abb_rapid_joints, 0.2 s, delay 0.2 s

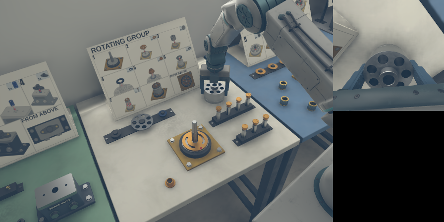R joints 4 58 -16 83 20 43 24, 639 -140 31, 0 0 -100, -78 -63 0, 85. Torso joints 586. Camera 51 473 746, 61 -38 -69, -60 -79 -10
MoveAbsJ [3.7,57.7,-15.6,82.5,19.7,42.5,23.9], vmax, fine, tool0;
g_MoveTo 85.3;
Set_torso [586.3];

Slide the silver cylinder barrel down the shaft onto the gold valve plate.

MoveAbsJ [3.1,54.9,-16.3,83.3,19.0,44.7,24.4], vmax, fine, tool0;
g_MoveTo 71.2;
